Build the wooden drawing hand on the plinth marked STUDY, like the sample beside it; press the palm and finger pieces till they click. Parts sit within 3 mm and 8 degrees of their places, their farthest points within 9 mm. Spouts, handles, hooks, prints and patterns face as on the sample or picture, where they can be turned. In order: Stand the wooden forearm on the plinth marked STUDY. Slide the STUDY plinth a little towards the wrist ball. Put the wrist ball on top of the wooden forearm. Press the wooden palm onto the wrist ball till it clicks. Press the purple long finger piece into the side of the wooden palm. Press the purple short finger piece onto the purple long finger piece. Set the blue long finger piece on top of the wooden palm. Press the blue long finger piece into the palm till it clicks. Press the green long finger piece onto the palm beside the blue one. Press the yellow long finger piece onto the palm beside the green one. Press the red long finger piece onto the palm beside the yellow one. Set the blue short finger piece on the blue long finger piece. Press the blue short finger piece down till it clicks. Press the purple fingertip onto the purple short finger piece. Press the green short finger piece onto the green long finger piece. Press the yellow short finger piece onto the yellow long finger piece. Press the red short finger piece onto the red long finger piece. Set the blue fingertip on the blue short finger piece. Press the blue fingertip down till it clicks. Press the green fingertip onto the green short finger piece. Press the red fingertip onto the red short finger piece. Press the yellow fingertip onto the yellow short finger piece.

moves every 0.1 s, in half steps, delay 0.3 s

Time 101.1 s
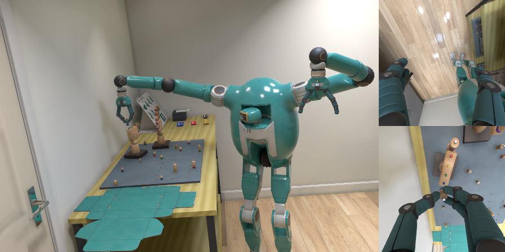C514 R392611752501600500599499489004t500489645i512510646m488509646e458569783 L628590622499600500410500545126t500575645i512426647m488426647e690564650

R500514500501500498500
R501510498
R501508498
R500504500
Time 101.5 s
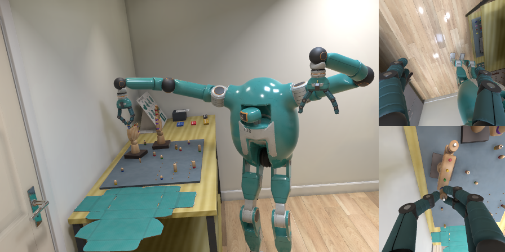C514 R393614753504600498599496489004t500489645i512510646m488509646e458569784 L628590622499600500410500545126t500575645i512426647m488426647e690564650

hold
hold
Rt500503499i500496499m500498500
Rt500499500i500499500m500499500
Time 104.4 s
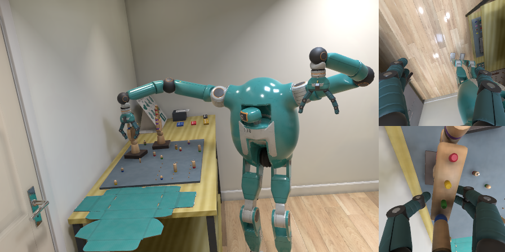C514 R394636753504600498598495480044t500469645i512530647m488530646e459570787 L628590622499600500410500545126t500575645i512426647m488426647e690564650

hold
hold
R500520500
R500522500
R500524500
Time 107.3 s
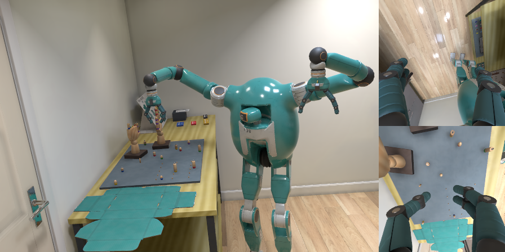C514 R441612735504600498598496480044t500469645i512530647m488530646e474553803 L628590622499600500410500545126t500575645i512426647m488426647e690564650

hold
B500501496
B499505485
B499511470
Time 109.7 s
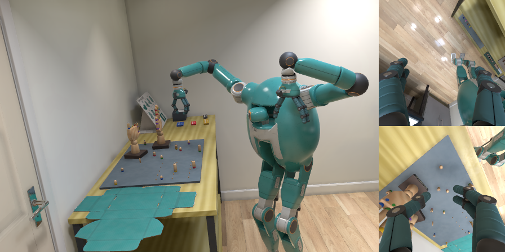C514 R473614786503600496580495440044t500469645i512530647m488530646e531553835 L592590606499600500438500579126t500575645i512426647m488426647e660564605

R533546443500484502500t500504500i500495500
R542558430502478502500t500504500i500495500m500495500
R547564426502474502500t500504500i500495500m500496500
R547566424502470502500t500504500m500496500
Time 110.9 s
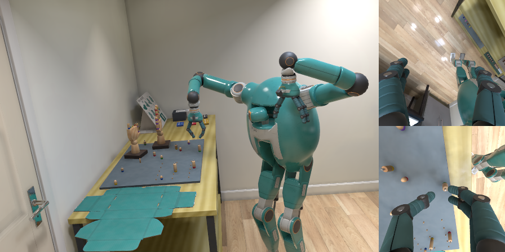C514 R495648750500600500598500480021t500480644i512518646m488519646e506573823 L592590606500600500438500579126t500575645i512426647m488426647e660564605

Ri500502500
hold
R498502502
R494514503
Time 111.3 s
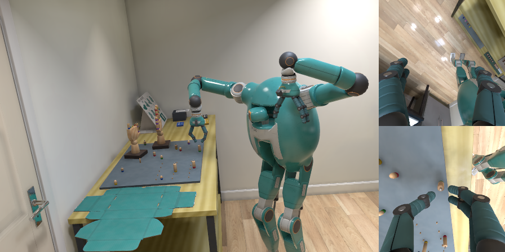C514 R496650749500600500598500482025t500478646i512521647m488520647e504575822 L592590606499600500438500579126t500575645i512426647m488426647e660564605

R493528505
R495534505
R496532502
R498526500
R500520498
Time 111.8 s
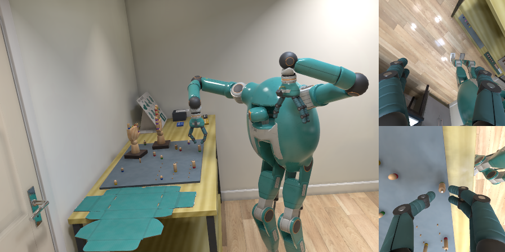C514 R495654750500600500598500482025t500478646i512520647m488520647e504577822 L592590606499600500438500579126t500575645i512426647m488426647e660564605

R500510500
hold
hold
Rt500505500i500496500m500496500
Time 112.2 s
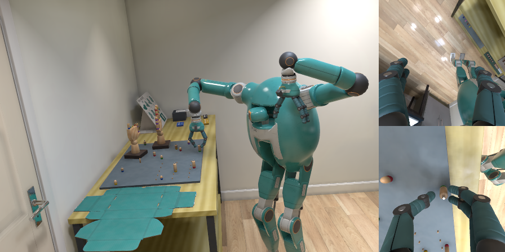C514 R495660750500600500598500482025t500478646i512520647m488520647e503579821 L592590606499600500438500579126t500575645i512426647m488426647e660564605

Rt500506500i500495500m500495500
Ri500495500m500495500
Rt500506500i500495500m500495500
Rt500506500i500495500m500495500
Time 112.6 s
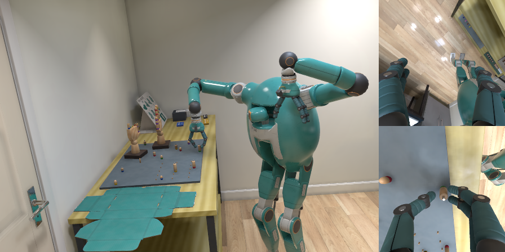C514 R495660750500600500598500482019t500482646i512518647m488518647e503579821 L592590606499600500438500579126t500575645i512426647m488426647e660564605

Ri500495500m500495500
Rt500502499i500498499m500498499
Rt500505497i500496498m500497498
Rt500508495i500494497m500495497
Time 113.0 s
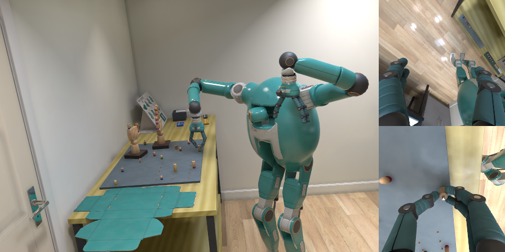C514 R495660750500600500598500482009t500487646i512513647m488513647e503579821 L592590606499600500438500579126t500575645i512426647m488426647e660564605

Rt500508496m500495498
Rm500495498
hold
Rt500506498
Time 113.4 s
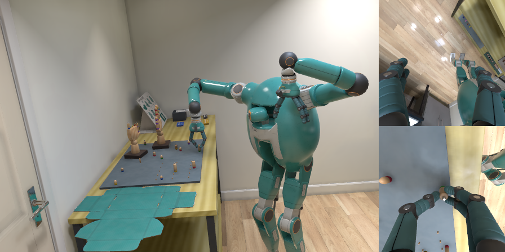C514 R495660750500600500598500482006t500489644i512512646m488512646e503579821 L592590606500600500438500579126t500575645i512426647m488426647e660564605

hold
hold
R500488500
R500476500
R500472500
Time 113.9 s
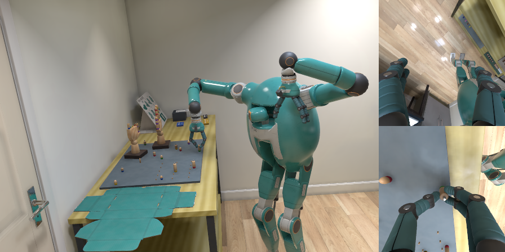C514 R495660750500600500598500482006t500489645i512512646m488512646e503579821 L592590606499600500438500579126t500575645i512426647m488426647e660564605

R500476500
R500484500
R500494500
hold
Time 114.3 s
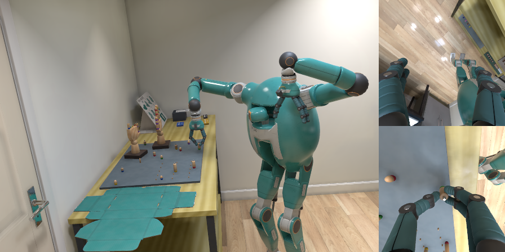C514 R495655750500600500598500482006t500489645i512512646m488512646e504577822 L592590606499600500438500579126t500575645i512426647m488426647e660564605

hold
B501498505
B505494518
B511487535
B516482551
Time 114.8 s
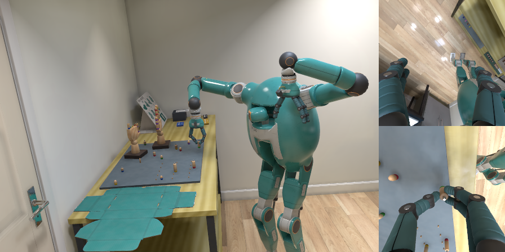C514 R495654750500600500598500482006t500489645i512512646m488512646e503576822 L593590606499600500438500578126t500575645i512426647m488426647e660564605

B520478561
B521477564
B519479559
B515483549
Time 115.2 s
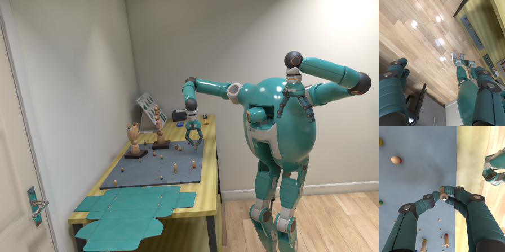C514 R486654738500600500600500493006t500489645i512512646m488512646e483576808 L600590607499600500429500571126t500575645i512426647m488426647e668564614

B510488534
B504495516
hold
hold
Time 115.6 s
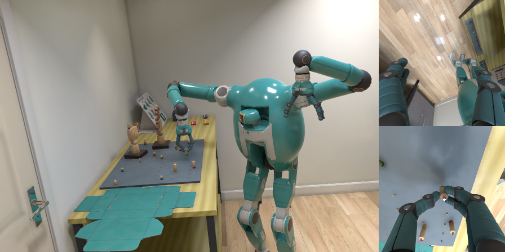C514 R475654719501600500600499510006t500489645i512512646m488512646e463576789 L608590608500600500419500558126t500575645i512426647m488426647e675564626

hold
hold
hold
hold
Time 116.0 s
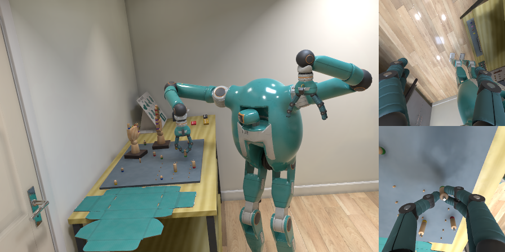C514 R475653717500600500599500511006t500489645i512512646m488512646e462576789 L610590608499600500418499557126t500575645i512426647m488426647e675564626

hold
hold
hold
R482488509
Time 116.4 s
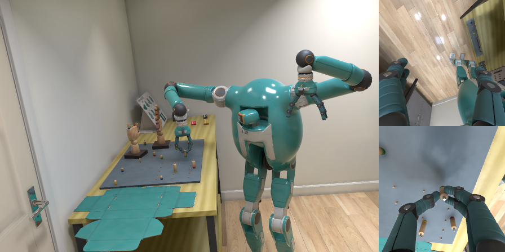C514 R475654717500600500599500511006t500489645i512512646m488512646e462576789 L610590608499600500418500557126t500575645i512426647m488426647e675564626

R462472520500502500500
R440458532
R426448540500502500500
R418444543500504500500
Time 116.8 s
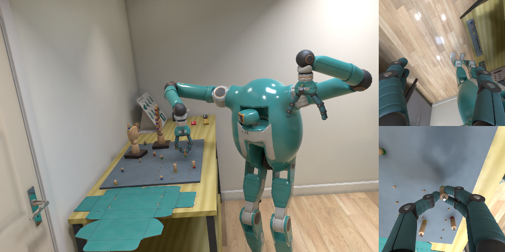C514 R472652718500600500599500511006t500489645i512512646m488512646e464573791 L610590608500600500418500557126t500575645i512426647m488426647e675564626

R418444543502504500500
R418444543502504500500
R420444543500506500500
R418444543500506502500
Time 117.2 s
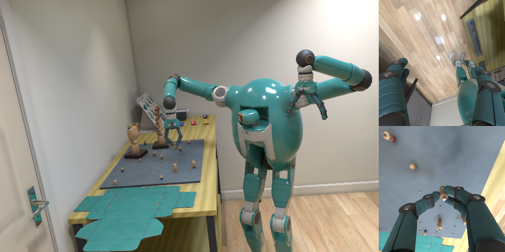C514 R456641727501600500600499508006t500489645i512512646m488512646e471563799 L610590608499600500418500557126t500575645i512426647m488426647e675564626

R418444543502506502500
R418444543502506500500
R418446543502506500500
R418448543
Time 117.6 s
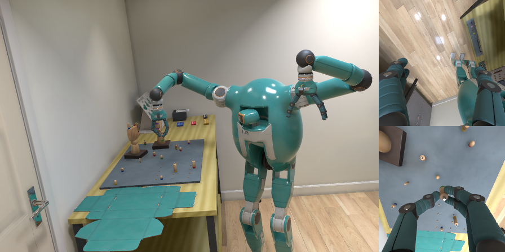C514 R438629736500600500600500505006t500489645i512512646m488512646e474560801 L610590608499600500418500557126t500575645i512426647m488426647e675564626

R417448545502504502500
R415446544500506502500
R413448544502506502500
R416454542502504500500
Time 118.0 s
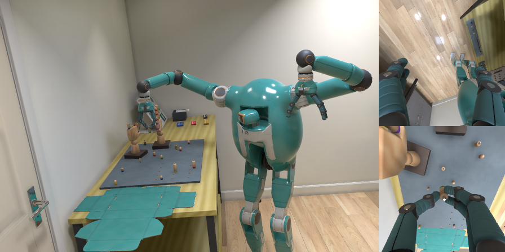C514 R421617745501600500600499502006t500489645i512512646m488512646e471562799 L610590608499600500418500557126t500575645i512426647m488426647e675564626

R422462539502504500500
R440478532
R457490523502502502500
R478498512
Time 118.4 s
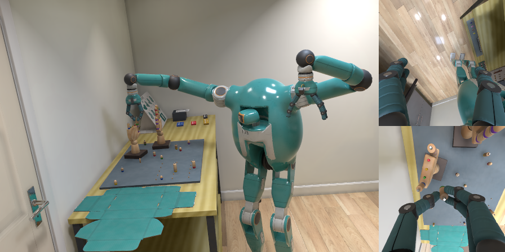C514 R402607754501600500600499498006t500489645i512512646m488512646e464570789 L610590608499600500418500557126t500575645i512426647m488426647e675564626

hold
Ri500494498m500494498
hold
R500502500500500500500
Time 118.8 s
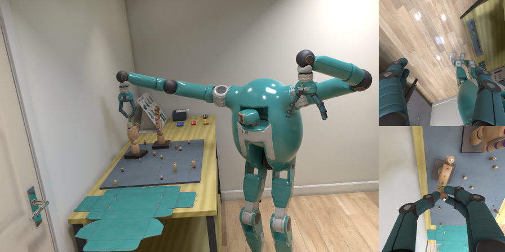C514 R395605758500600500600500497006t500489645i512512646m488512646e461572783 L610590608499600500418500557126t500575645i512426647m488426647e675564626

R498514500501500496500
R498526500499500494500
R498528500499500494500
R498524502499500494500
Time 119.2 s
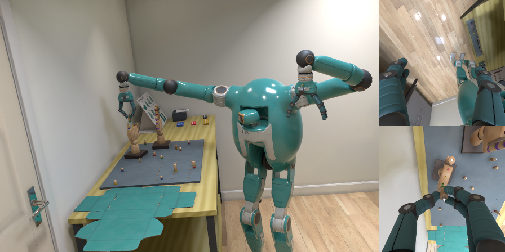C514 R395605758500600500600500497006t500489645i512512646m488512646e461572782 L610590608499600500418500557126t500575645i512426647m488426647e675564626

R500522500
R500518500
R500512500e505498509
R500508500e503494505
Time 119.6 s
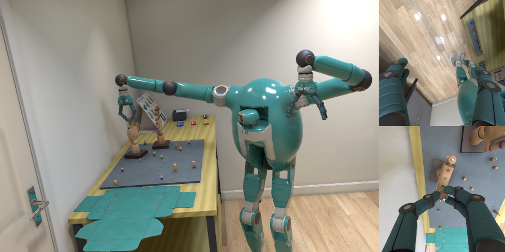C514 R395611758505600500600495497006t500489645i512512646m488512646e460574781 L610590608499600500418500557126t500575645i512426647m488426647e675564626

R500504500
hold
hold
hold
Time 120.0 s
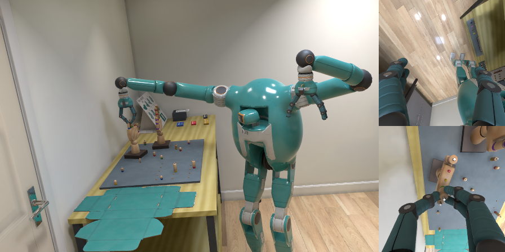C514 R395613758505600500600495497006t500489645i512512646m488512646e460574782 L610590608499600500418500557126t500575645i512426647m488426647e675564627

R500502500t500509497i500492497m500492498
R500506500t500518491i500485493m500485494
R498510500t500527484i500478488m500478489
R498512500i500478489
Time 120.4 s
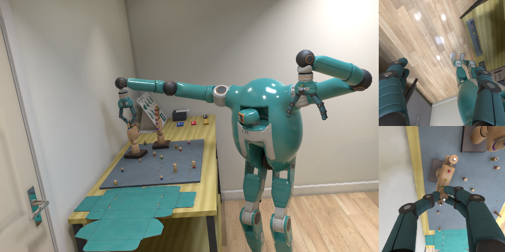C514 R395614758505600500600495497006t500489645i512512646m488512646e460574782 L610590608499600500418500557126t500575645i512426647m488426647e675564626

R498514500m500478489
R496516499
R496518499
R496520499
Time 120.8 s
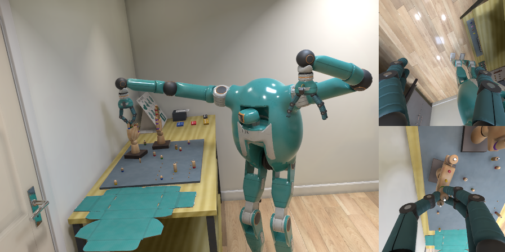C514 R395614758505600500600495497003t500491644i512510645m488511645e460574782 L610590608499600500418500557126t500575645i512426647m488426647e675564627

Rt500526484i500479490
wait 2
R498508500
R498500500t500520489i500484493m500484493
R500498500t500507497i500494498m500494498
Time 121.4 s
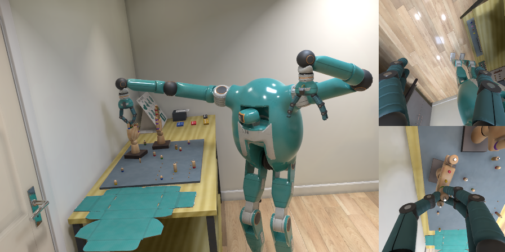C514 R395615758505600499600495497003t500491644i512510645m488511645e460574782 L610591608499600500418499557126t500575645i512426647m488426647e675564626

Rt500499500i500501500m500501500
Rt500498500i500502500m500502500
Rt500498500i500503500m500503500
Rt500497500i500504500m500504500
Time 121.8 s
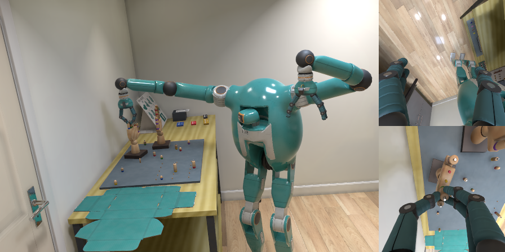C514 R395614758505600500600495497005t500489644i512511645m488512646e460574782 L610590608500600500418500557126t500575645i512426647m488426647e675564626

hold
Rt500498499
hold
Rt500498500i500501500m500501500
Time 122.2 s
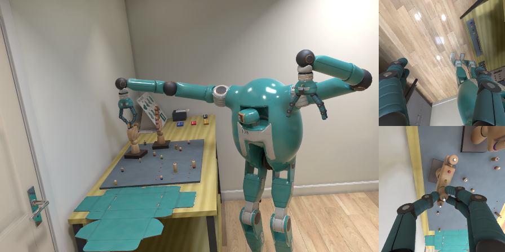C514 R395614758505600500600495497013t500485644i512515645m488516646e460574783 L610590608499600500418500557126t500575645i512426647m488426647e675564627

Rt500497501i500502500m500501500
Rt500497502i500502501m500502501
Rt500497501i500502501
Rt500498501
hold
R500498500t500497500i500503500m500503500
R503476496
R508456489
R528456464
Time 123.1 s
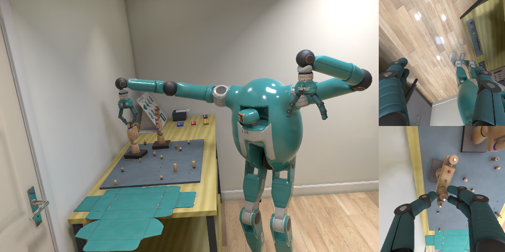C514 R395614758505600500600495497020t500481645i512518646m488518647e460574783 L610590608499600500418500557126t500575645i512426647m488426647e675564627

R549474439500498502500
R564498424
R569518418500498500500
R569534416500496500500
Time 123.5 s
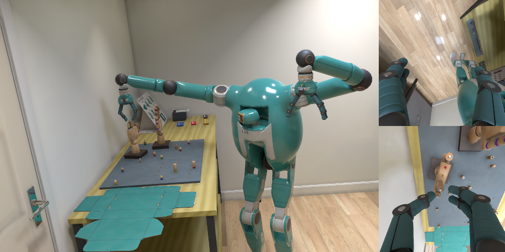C514 R399607753505600500600495498025t500478645i512521646m488521647e461572784 L610590608500600500418500557126t500575645i512426647m488426647e675564626

R567542416
R567546418498496500500
R566548420498496502500e493508491
R566550422498496502500e492512486
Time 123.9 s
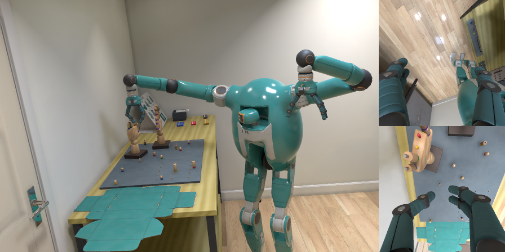C514 R413611736503600501600497500025t500478645i512521646m488521647e463572787 L610590608500600500418500557126t500575645i512426647m488426647e675564626

R564552422500496500500e488520476
R562552421500496500500
R562552421498496502500
R564558424
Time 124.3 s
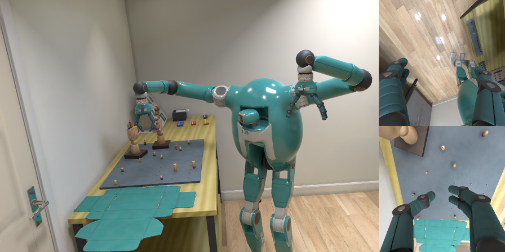C514 R428621719502600500600498502025t500478645i512521646m488521647e461575784 L610591608500600500418500557126t500575645i512426647m488426647e675565626

R563556426500496502500
R562556425
R562556425498496500500
R559556427
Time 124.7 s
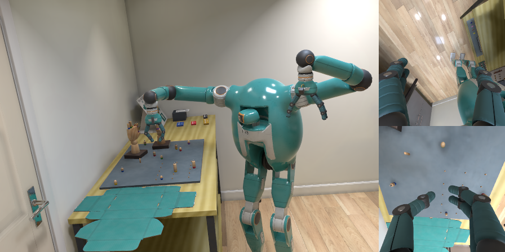C514 R442633702501600501600499505025t500478645i512521646m488521647e457583774 L610590608500600500418500557126t500575645i512426647m488426647e675564626

R556554433498498502500
R544542447500498502500
R531528463
R515514482
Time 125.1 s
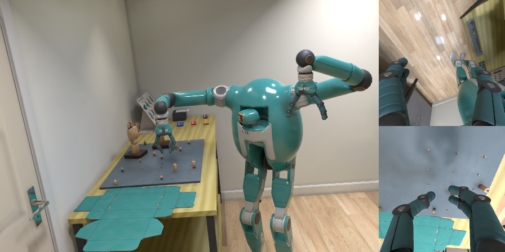C514 R455645687501600500600499507025t500478645i512521646m488521647e455593760 L610590608500600500418500557126t500575645i512426647m488426647e675564626

R505506495
hold
hold
R500514500
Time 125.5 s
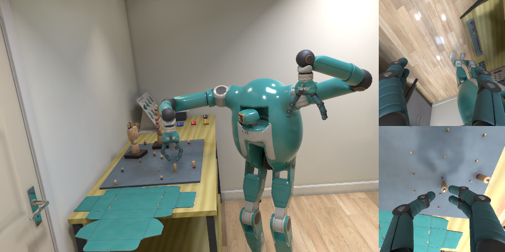C514 R460650680500600501600500508025t500478645i512521646m488521647e456596755 L610590608499600500418500557126t500575645i512426647m488426647e675564626

R502528500
R502534500
R502530500
R502524500
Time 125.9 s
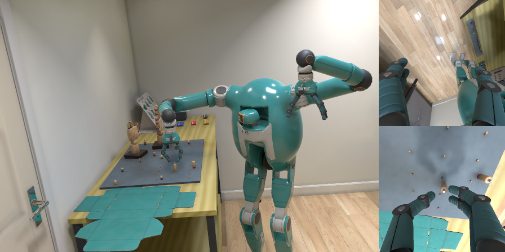C514 R461653680500600500600500508025t500478645i512521646m488521647e456597755 L610590608499600500418500557126t500575645i512426647m488426647e675564626

R500518500
R500510500
hold
hold
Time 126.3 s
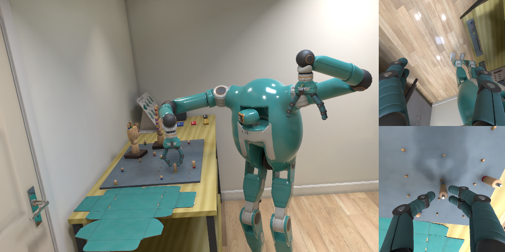C514 R461658680500600500600500508025t500478645i512521646m488521647e456600755 L610590608499600500418500557126t500575645i512426647m488426647e675564626

Rt500504500i500496500m500495500
hold
Rt500504500i500495500m500495500
Rt500504500i500495500m500495500
Rt500504500i500495500m500495500
